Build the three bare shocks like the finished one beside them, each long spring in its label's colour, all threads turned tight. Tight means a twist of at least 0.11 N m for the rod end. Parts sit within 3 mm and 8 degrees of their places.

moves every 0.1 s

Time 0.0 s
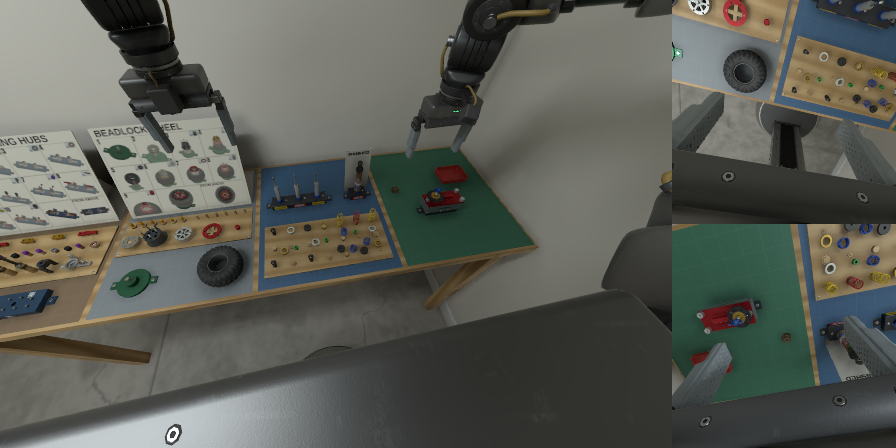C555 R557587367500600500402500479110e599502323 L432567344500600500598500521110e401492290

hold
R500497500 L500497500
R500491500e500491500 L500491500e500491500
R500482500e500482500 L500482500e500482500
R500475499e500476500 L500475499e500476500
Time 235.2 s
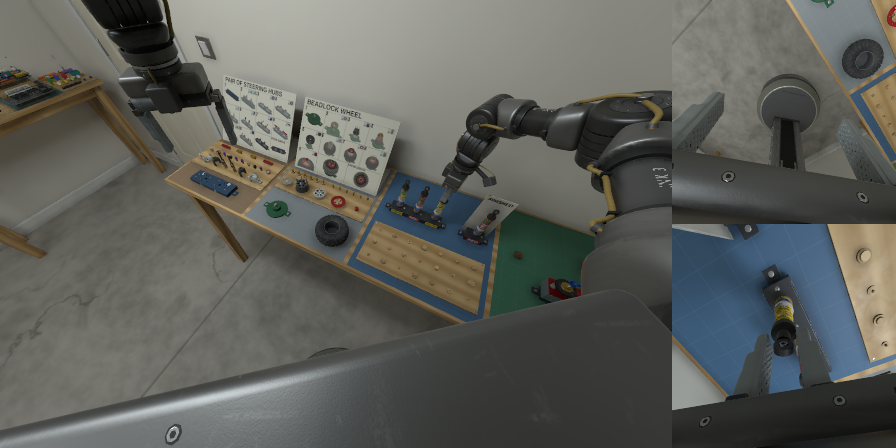C555 R593645381500600500443500418025e612549330 L432567344500600500598500521110e400492291

R500500500500443500500e496488503
R500500500500443500500
R500499500500442500500e498495501
R500500499500443500500
R500500500500443500500e501501500
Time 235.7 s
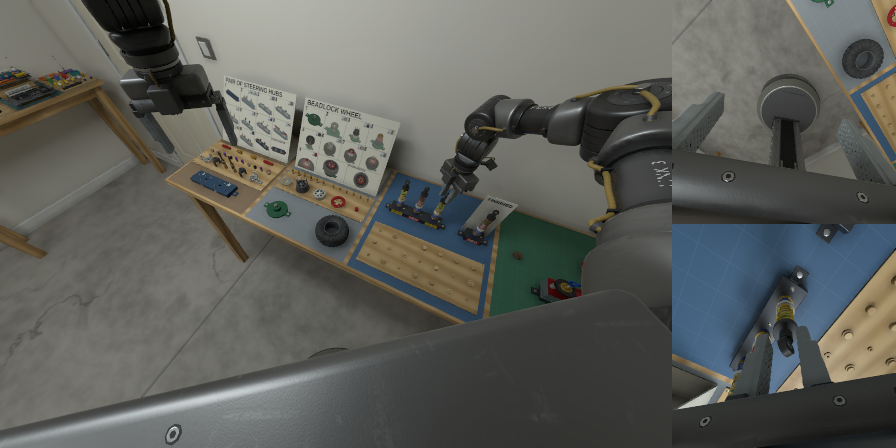C555 R593645381500600500540500408025e611546330 L432567344500600500598500521110e400492291

R500500500500442500500e502503500
R500500500500442500500
R501500499500443500500e502500500
R499499500500443500500
R500500500500443500500e501501500
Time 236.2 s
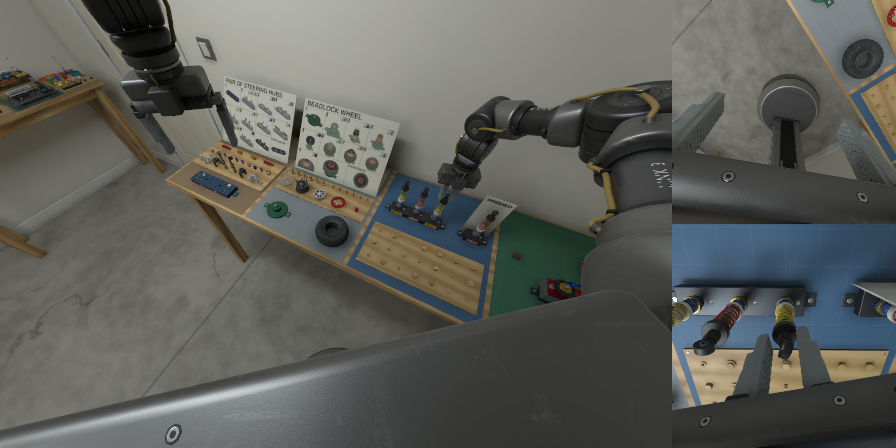C555 R593646381500600500599500486025e611547330 L432568344500600500598500521110e400493291

R499500500500442500500e502503500
R500500499500443500500
R500499500500442501500e501498500
R500500500500442500500
R500500499500442500500e502502500
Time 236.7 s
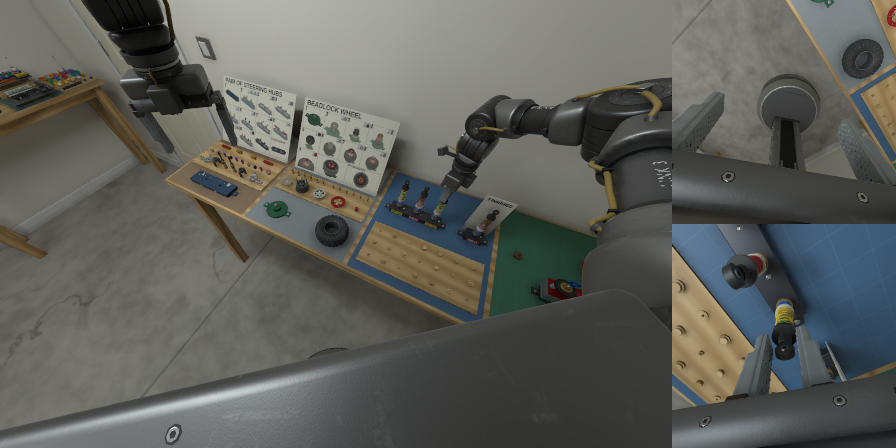C555 R593645381500600500563500578025e611546330 L432567344500600500598500521110e400492291

R499499500500443500500
R500500500500444500500
R500500500500443500500
R500500500500442500500
R500499500500446500500e493484503
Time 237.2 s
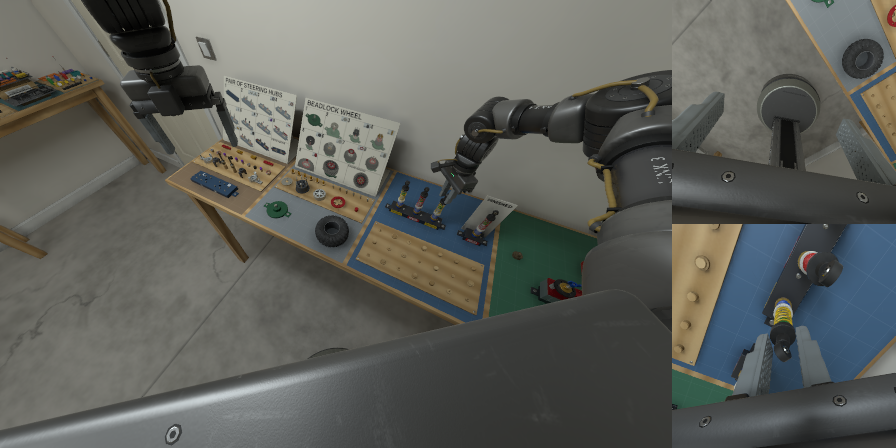C555 R593646381500600500476500597025e609544331 L432568344500600500598500521110e400493291

R500499500500466500500
R500499500500486500500
R500500499
hold
R500500500500501500483
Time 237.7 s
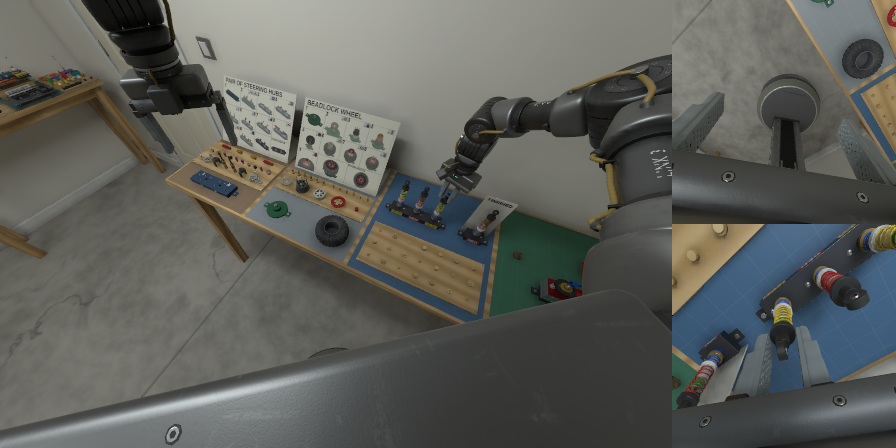C555 R593645381500600500439500579025e608540332 L432567344500600500598500521110e400492291

R500500500
hold
hold
R499500501500504500500
R499500501500523501500e504509498
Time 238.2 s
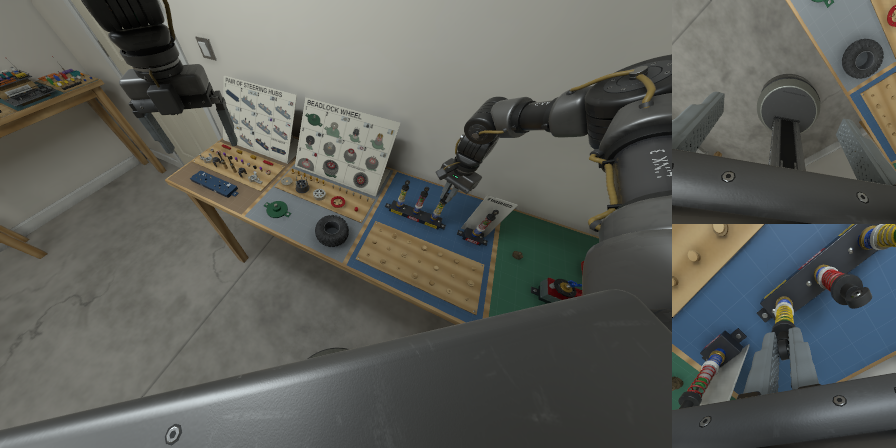C555 R593645381500600500440500580012e608541332 L432567344500600500598500521110e400492291

R499500501500544501500
R499500501500556500500
R499500501501560500500
R499500501501560500500
R499500501501560500500
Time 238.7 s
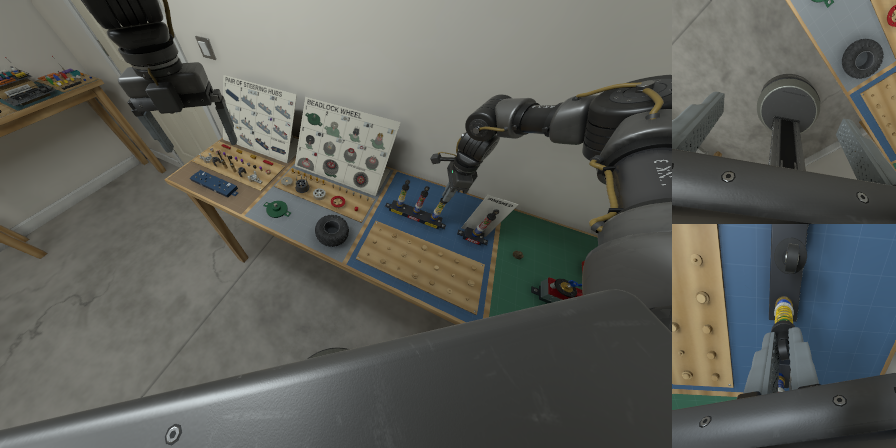C555 R593645381500600500528500596012e611546330 L432567344500600500598500521110e400492291

R499500501500559500500
R499500501500559500500
R498500501501559500500e502505500
R498500501501559500500
R498500501501560500500
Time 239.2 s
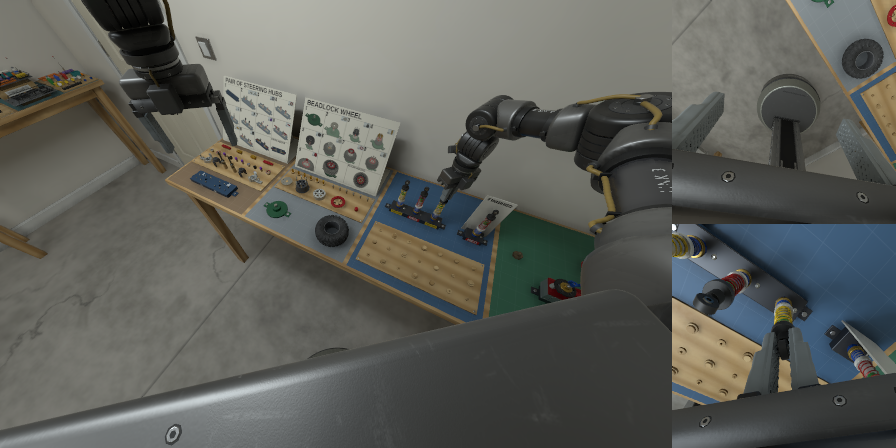C555 R593645381500600500597500524012e612551330 L432567344500600500598500521110e400492291

R498500501500559501500
R498500501500559501500
R498500501500560500500e500506498
R498499501501560500500e501500499
R498499501501559500500
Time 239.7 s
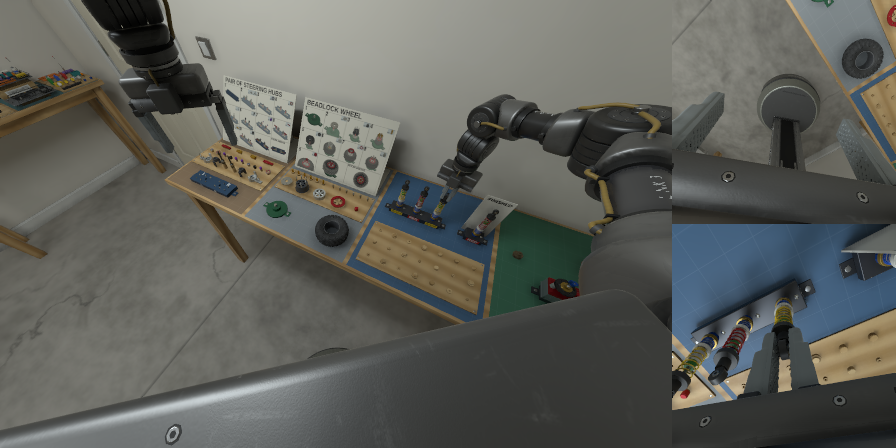C555 R593645381500600500569500428012e613554329 L432567344500600500598500521110e400492291

R498499501500559500500e499499499
R498499501500560500500e498498501
R498499501500559500500e498498502
R498499501500559500500e499501500
R498499501501560500500e500498501
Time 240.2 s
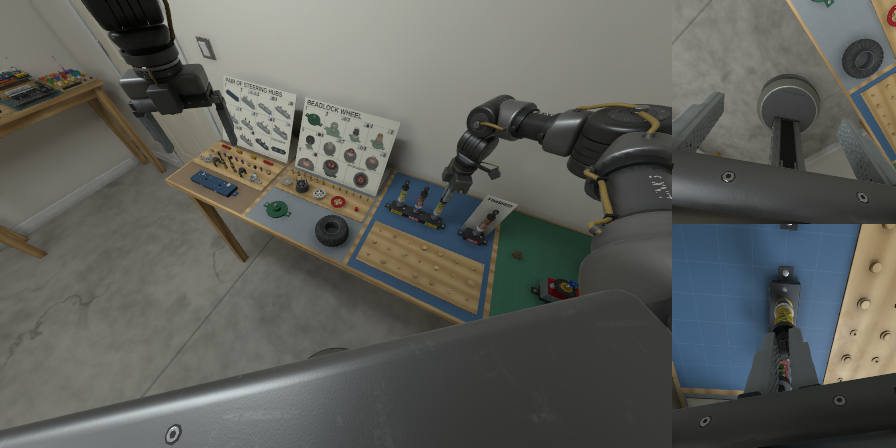C555 R593645381501600499482500402012e612554329 L432567344500600500598500521110e400492291

R498499501501559500500
R498499501501559500500e500498501
R498499501500559501500
R498499501501559501500e501499501
R498499501501560500500
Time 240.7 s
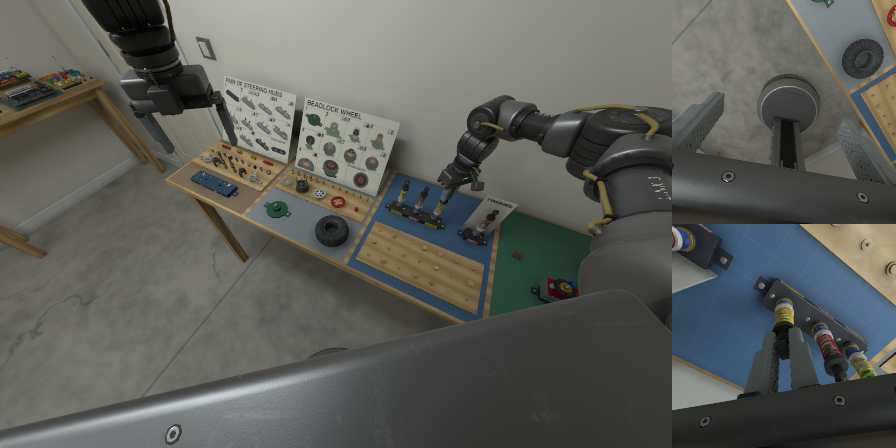C555 R593646381500600499403500476012e613554329 L432568344500600500598500521110e400493291

R498499501500559500500e500502499
R498499501500559500500
R498499501501559500500
R498499501501556500500
R498499501501536501500
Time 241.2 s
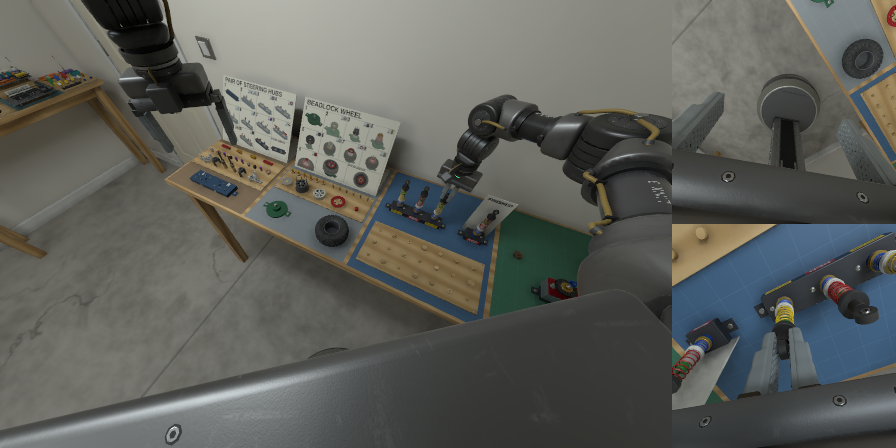C555 R593645381501600499424501564012e613557328 L432567344500600500598500521110e400492291

R498499501501514501500
hold
hold
R498499501500500500512
hold
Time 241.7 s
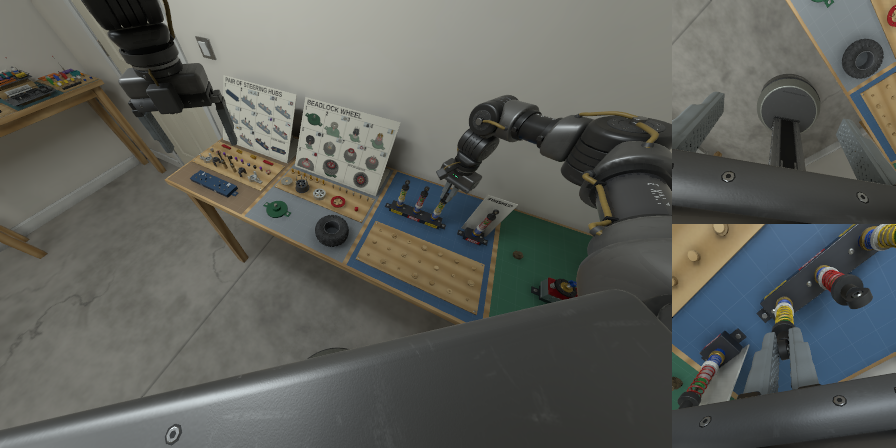C555 R593645381500600499439501580012e613558328 L432567344500600500598500521110e400492291

hold
hold
hold
hold
hold
hold
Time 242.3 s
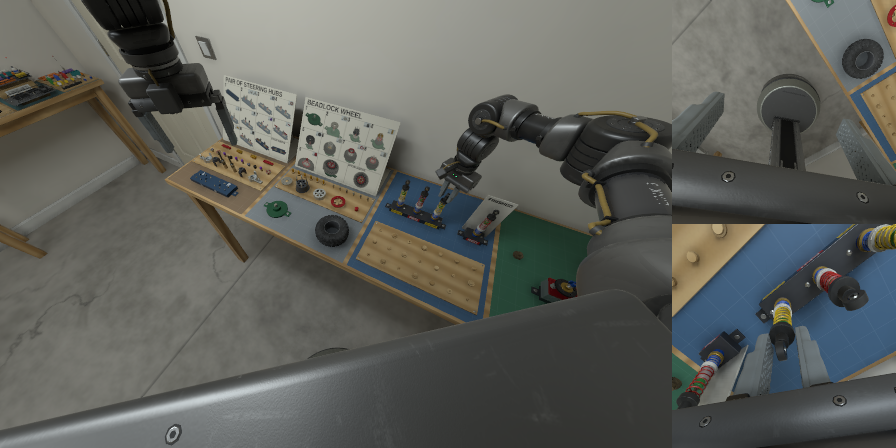C555 R593645381500600500439500579024e613558328 L432567344500600500598500521110e400492291

R501500500500496500500
R501500500500477500500e500495499
R501500500500455500500
R500499499500443500500
R499500499500441500500e499490501
